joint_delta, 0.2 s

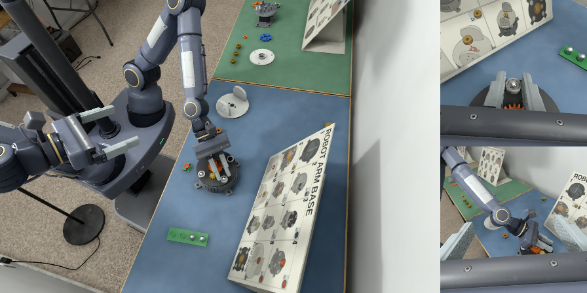R joints -10 -22 -11 114 48 66 95, 335 -133 376, 39 87 -29, 91 -41 -1, 110. L joints 0 37 26 119 25 -19 120, 512 -28 85, 63 -53 -57, -64 -77 0, 22. Torso joints 468. Base. Camera 728 -330 813, -31 45 -84, 89 45 -9

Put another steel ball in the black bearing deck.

R529488488505476481509500 L471480487503531508495500 B500500500
